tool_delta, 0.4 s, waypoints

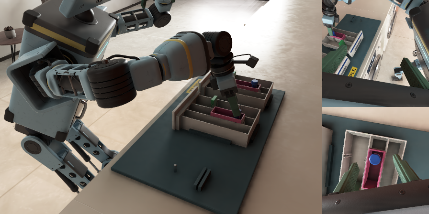R 210 480 749, 35 94 -4, -11 0 -99, 70. L -19 251 1128, -14 54 -83, -93 21 29, 110. Base. Camera 593, -2 54 84, 100 3 0

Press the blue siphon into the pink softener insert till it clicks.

R482545419500500500499 L500500500 B499500500
